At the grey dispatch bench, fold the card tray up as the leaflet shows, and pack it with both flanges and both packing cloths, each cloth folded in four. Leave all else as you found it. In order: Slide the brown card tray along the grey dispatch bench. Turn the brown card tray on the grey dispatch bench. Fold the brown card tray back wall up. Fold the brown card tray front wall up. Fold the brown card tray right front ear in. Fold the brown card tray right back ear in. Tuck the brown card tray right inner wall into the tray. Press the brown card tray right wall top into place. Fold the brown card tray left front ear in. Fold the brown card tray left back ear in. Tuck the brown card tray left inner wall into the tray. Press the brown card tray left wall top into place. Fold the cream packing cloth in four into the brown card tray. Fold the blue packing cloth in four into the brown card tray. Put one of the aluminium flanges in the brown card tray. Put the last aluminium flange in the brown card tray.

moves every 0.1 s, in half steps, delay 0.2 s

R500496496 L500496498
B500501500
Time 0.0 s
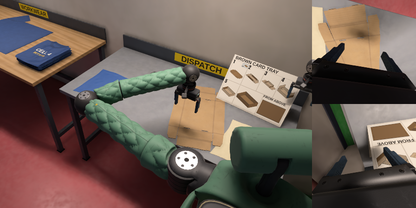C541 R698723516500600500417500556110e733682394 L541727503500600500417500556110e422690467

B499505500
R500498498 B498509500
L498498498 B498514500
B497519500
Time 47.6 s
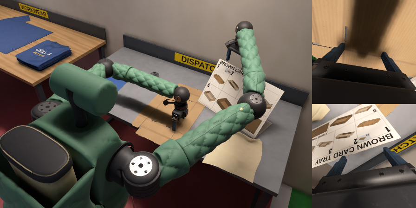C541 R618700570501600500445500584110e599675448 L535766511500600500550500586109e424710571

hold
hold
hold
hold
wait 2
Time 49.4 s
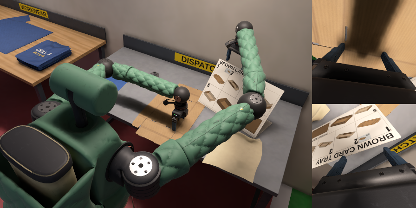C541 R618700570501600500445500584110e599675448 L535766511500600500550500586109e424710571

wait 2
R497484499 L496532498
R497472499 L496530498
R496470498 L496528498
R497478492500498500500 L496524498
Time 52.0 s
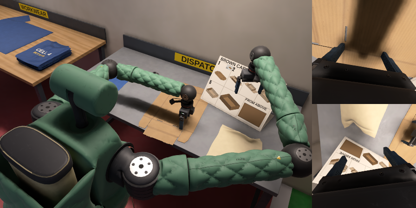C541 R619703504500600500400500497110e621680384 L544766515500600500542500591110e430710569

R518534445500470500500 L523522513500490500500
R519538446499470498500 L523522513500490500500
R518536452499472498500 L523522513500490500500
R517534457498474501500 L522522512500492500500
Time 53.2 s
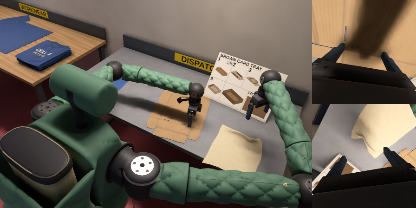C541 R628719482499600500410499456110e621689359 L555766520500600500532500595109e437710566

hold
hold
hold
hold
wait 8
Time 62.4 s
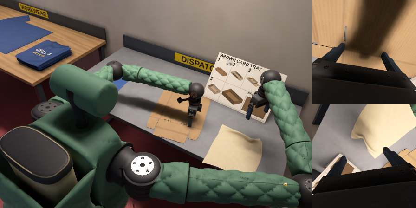C541 R628719482499600500410499456110e621689359 L555766520500600500532500595110e437710566

L485472532
L476476550
R494498499 L469484576500502500500
L466488590500504500500
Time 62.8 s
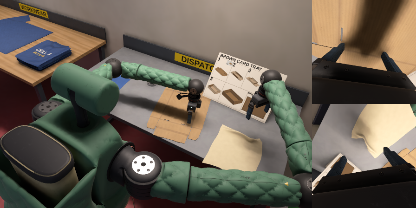C541 R628719482500600500410500456110e621688358 L554762526500600500532500595110e435707567

L469492583
L476494562500502500500
L486496533
hold
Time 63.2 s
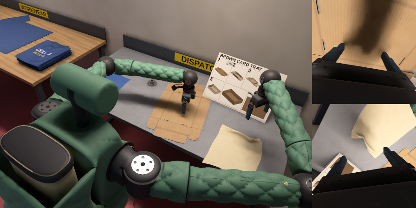C541 R627719482500600500410499456110e621688358 L547760543500600500533500594110e425706571

L497498499
hold
hold
hold
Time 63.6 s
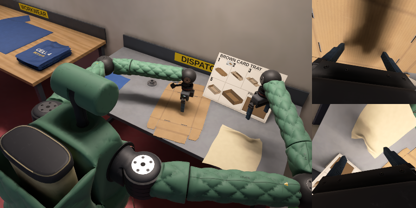C541 R628719482499600500410499456110e621688358 L546760546500600500534500594110e422706572

hold
hold
hold
B502496500
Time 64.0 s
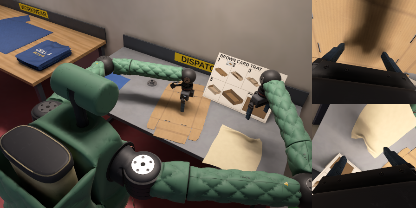C541 R628719482500600500410499456110e621688358 L546760546500600500534500594110e422706572

B507486500
B512473500
B517464500
B519460500
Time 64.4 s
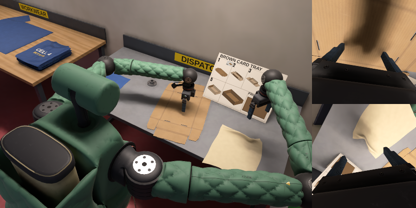C541 R631718482500600500410500456110e624688358 L550760545500600500534500594110e425706571

B519459500
B517464500
B513473500
B507485500
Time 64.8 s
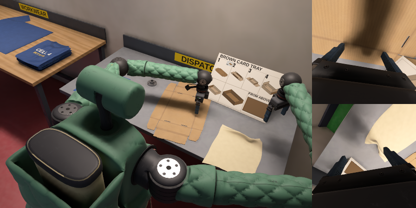C541 R651720479499600500410499456110e641688355 L570761542499600500534500594110e443706568

hold
hold
hold
hold
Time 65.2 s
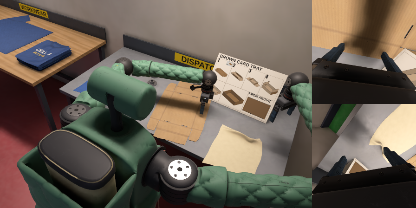C541 R656719478500600500410500456110e650688354 L574760542500600500534500594110e450705567

R504502499 L503500498
hold
R494494499 L496496501
hold
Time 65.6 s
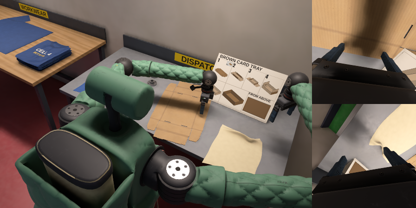C541 R656719478499600500410499456110e649688354 L575760541499600500534500594110e451706567

hold
hold
hold
hold
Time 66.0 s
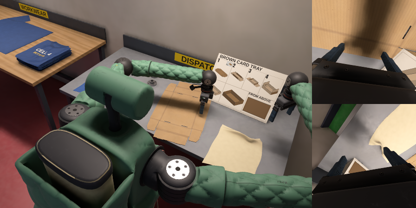C541 R656719478500600500410500456110e649688354 L574760542500600500534500594110e450706567

hold
L497496499
hold
hold
hold
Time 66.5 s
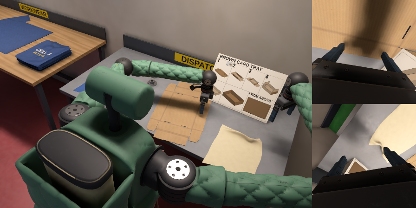C541 R656719478499600500410499456110e649688354 L575760542500600500534500594110e450706567

hold
hold
hold
hold
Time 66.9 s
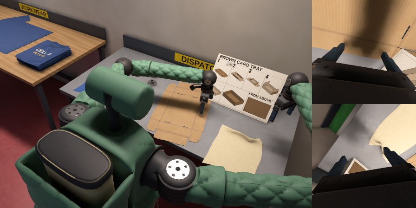C541 R656719478500600500410499456110e649688354 L575760542500600500534500594110e450706567

hold
hold
hold
hold
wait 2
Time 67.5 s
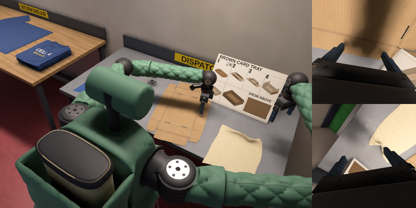C541 R656719478500600500410499456110e649688354 L575760542500600500534500594110e450706567

hold
hold
hold
hold
hold
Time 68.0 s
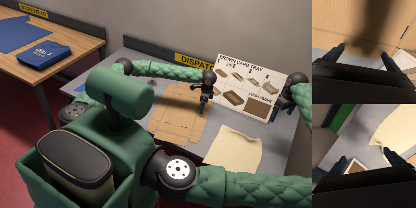C541 R656719478500600500410499456110e649688354 L575760542500600500534500594110e450706567

hold
hold
hold
hold
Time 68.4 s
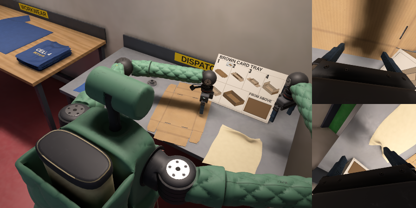C541 R656719478500600500410499456110e649688354 L575760542500600500534500594110e450706567

hold
hold
hold
hold
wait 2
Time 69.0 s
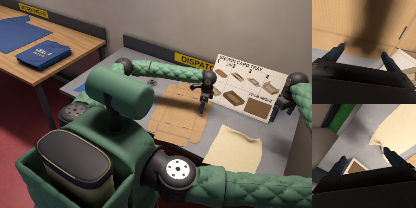C541 R656719478500600500410499456110e649688354 L575760542500600500534500594110e450706567

hold
hold
hold
hold
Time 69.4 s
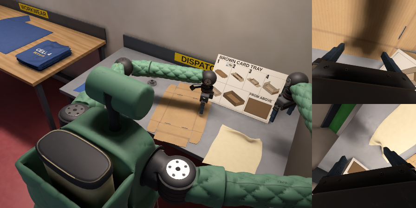C541 R656719478500600500410499456110e649688354 L575760542500600500534500594110e450706567

hold
hold
hold
hold
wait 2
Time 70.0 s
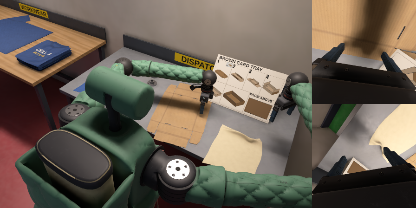C541 R656719478500600500410499456110e649688354 L575760542500600500534500594110e450706567

hold
hold
hold
hold
hold
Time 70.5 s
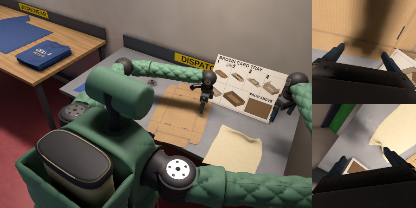C541 R656719478500600500410499456110e649688354 L575760542500600500534500594110e450706567

hold
hold
hold
hold
hold
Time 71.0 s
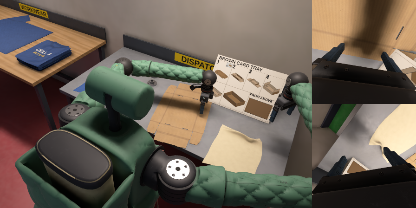C541 R656719478500600500410499456110e649688354 L575760542500600500534500594110e450706567

hold
hold
hold
hold
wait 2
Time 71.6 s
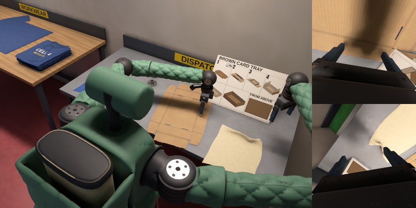C541 R656719478500600500410499456110e649688354 L575760542500600500534500594110e450706567

hold
R508504502503498505497 L498498489
R519512504506498513492 L498502479
R529520507510496522500 L497506471
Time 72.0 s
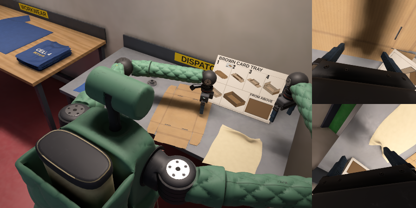C541 R656719478500600500410499456110e649688354 L575760542500600500534500594110e450706567

R532524512512494528494 L498508468500498500500
R534528518513494530500 L497510471
R532528522512494528495 L497510478
R527530526513496527500 L496510486
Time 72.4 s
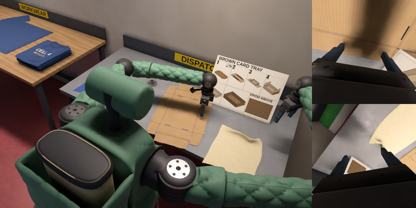C541 R662724480485599506413489453096e649691353 L575762536500600500533500594110e452707567

R522528529513496527494 L497512492
R521526532513494527500 L498514497
R521528534513494530494e503526558 L497514499
R518528538513494530500 L498512501
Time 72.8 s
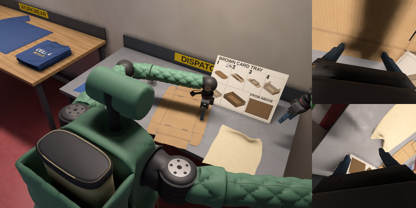C541 R668731485463592514418475448085e650696358 L575765533499600500533500594110e452709566

R518528541512496528493 L498516501
R514530546512496528500 L497516499
R510530551512494528493
R504528557513494527500
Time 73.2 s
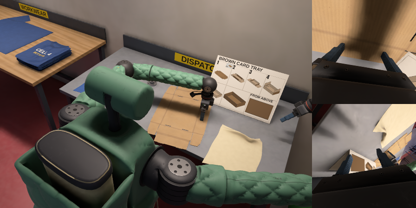C541 R673737493443580519428463442072e650701368 L575766533500600500533500594110e452710566

R499526563513496527494
R496526563511496527500 L497516499
R493522558509496525497e479534605
R493518548508496519500e477524592
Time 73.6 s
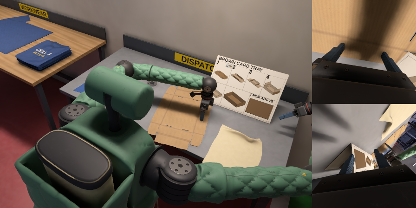C541 R675744506427564524439454435059e648710384 L574766533500600500533500594110e452710566

R494512535506498513500e481520580
R493502519504500507500e487514552
R496498505
hold
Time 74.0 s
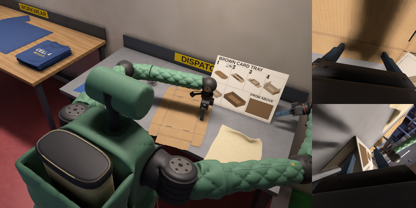C541 R675749516417551525449450431056e645715399 L575766533500600500533500594110e452709566

hold
hold
hold
hold
R499494498
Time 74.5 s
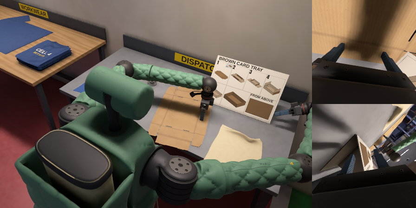C541 R674749517417550525449450430056e645715400 L575766533500600500533500594110e452710566

hold
hold
hold
hold
R493500504500494500500
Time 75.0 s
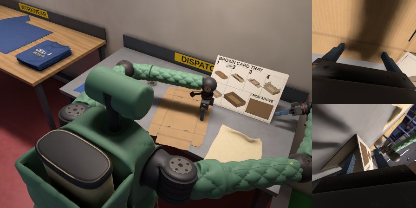C541 R675749517417550525449450430056e645715400 L575766533500600500533500594110e452710566

R488504511500490500495
R481510518500488500500
R479512519500488500489
R476512518500490500500
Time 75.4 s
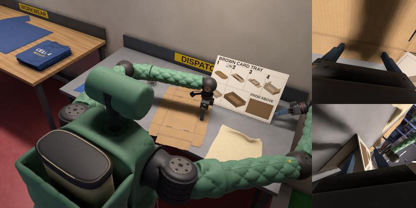C541 R673750519416549521452450428056e644715404 L575766533500600500534500594110e452710566

R474512515502494499490
R472514509
R473514506500498500495
R475510502
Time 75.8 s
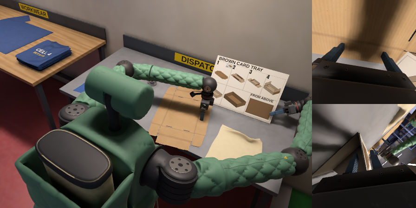C541 R669754522415549516457450425035e642717409 L575766533500600500534500594110e452710566

R479506502
hold
hold
R497496499
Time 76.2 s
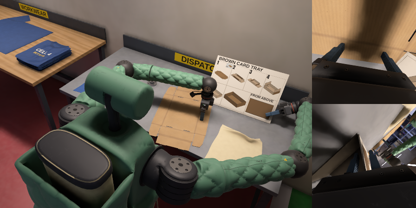C541 R664756523414549515458450425030e642719408 L575766533500600500534500594110e452710566

hold
hold
hold
hold
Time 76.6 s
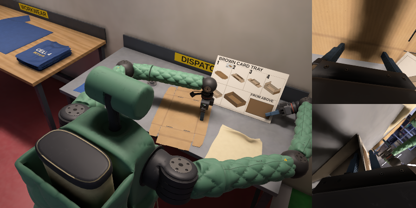C541 R664756523414549516458450425030e642719408 L575766533500600500534500594110e452710566

R497496499499500498485
hold
hold
hold
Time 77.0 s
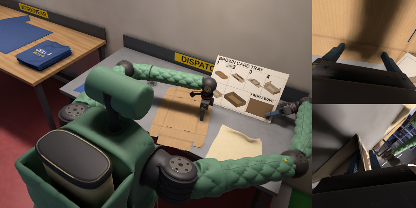C541 R664756523415550515457450425030e642719408 L574766533500600500533500594110e452710566

R497496499500500500485
hold
R496496498
R496496498e492500524
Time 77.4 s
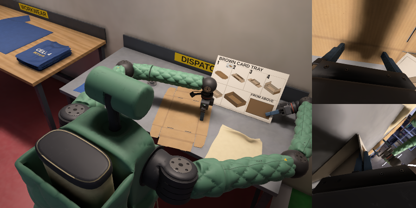C541 R664756523415550515457450425003e642719408 L574766533500600500533500594110e452710566

Re492498524
R497496499500500500500
hold
hold
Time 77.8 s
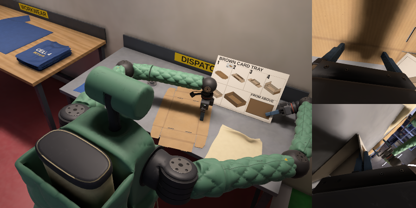C541 R664756523415550516457450425003e642719408 L575766533500600500533500594110e452710566

hold
hold
hold
hold
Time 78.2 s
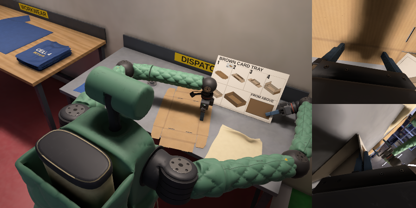C541 R664756523415550516457450425003e642719408 L575766533500600500533500594110e452710566

L499520498
L499524498
L498530497
L498536497
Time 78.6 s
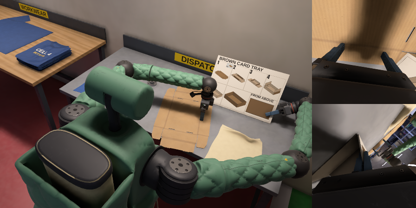C541 R664756523415550516457450425003e642719407 L575766533500600500533500594109e452710566

L497538499
L496540498
hold
L499542498
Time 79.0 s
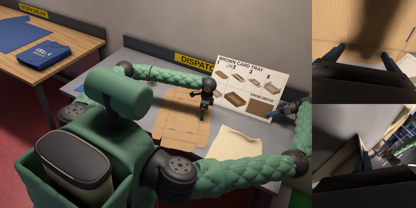C541 R664756523415550516457450425003e642719408 L574766533501600500533500594110e452710566

hold
hold
L498540497
hold
hold
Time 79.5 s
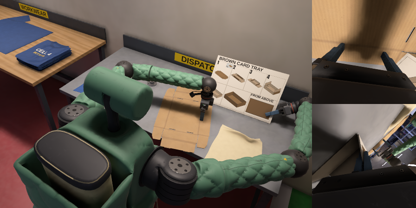C541 R664756523415550516457450425003e642719408 L574766533501600500533500594110e452710566

L498538497
hold
R497498499 L498498501500500500500
hold
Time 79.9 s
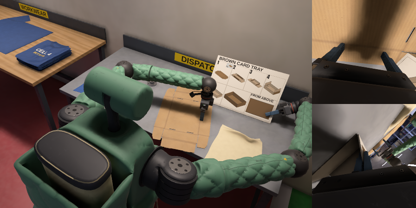C541 R664756523415550516457450425003e642719408 L574766533501600500533500594110e452710566

hold
hold
hold
hold
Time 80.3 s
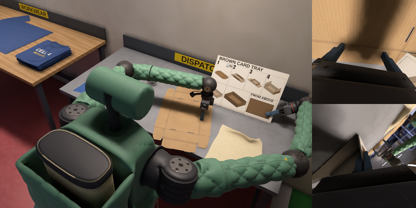C541 R665756524415550516457450425003e642719408 L575766534501600500533500594110e452710566

hold
hold
hold
hold
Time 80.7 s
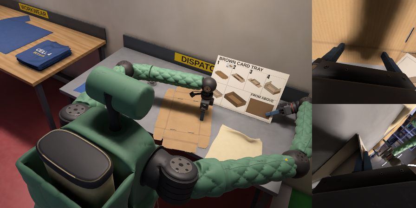C541 R665756523415550516457450425003e643718407 L575766533501600500533500594110e452710566

hold
hold
hold
hold
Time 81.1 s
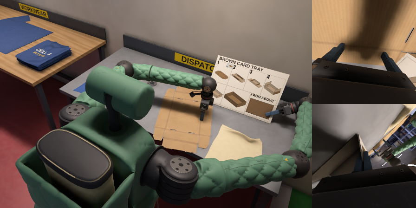C541 R664756523415550516457450425003e643718407 L574766533501600500533500594110e452710566

hold
hold
hold
hold
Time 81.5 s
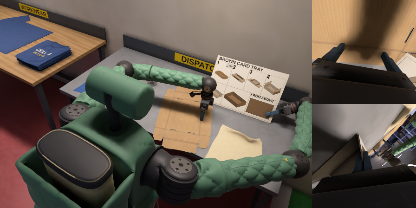C541 R664756523415550516457450425003e643718407 L574766533501600500533500594110e452710566

hold
hold
hold
hold
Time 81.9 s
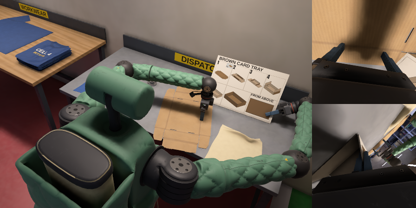C541 R664756523415550516457450425003e643718407 L574766533501600500533500594110e452710566

hold
hold
hold
R498498497
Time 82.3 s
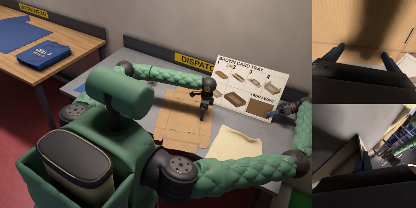C541 R664756523415550516457450425003e643718407 L574766533501600500533500594110e452710566

R502498496
R507498493
R511498491
R512498489
